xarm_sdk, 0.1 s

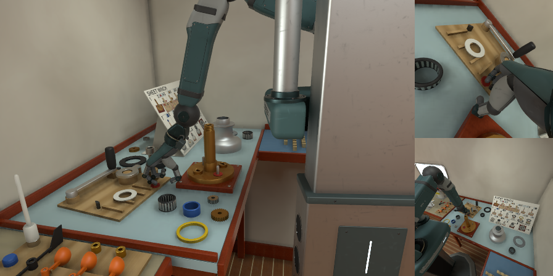R 78 505 14, -1 -15 -99, 7 99 -15, 26, tips 16 19 107, 16 76 109, 6 43 74. Base. Camera -687 264 408, 95 12 -30, 12 -99 -4
arm.set_servo_cartesian([78.4, 505.1, 13.7, -171.4, 0.0, 176.1])
arm.set_gripper_position(228)
arm.move_thumb(15.9, 19.0, 106.5)
arm.move_index(15.9, 76.0, 109.1)
arm.move_middle(6.1, 43.5, 74.1)
base.move(0.0, 0.0, 0.0)

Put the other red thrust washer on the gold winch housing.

arm.set_servo_cartesian([77.7, 506.1, 27.5, -171.4, 0.0, 176.1])
arm.set_gripper_position(233)
arm.move_thumb(15.9, 18.9, 106.5)
arm.move_index(15.9, 76.0, 108.1)
arm.move_middle(6.2, 43.4, 73.5)
base.move(0.1, 0.0, 0.0)
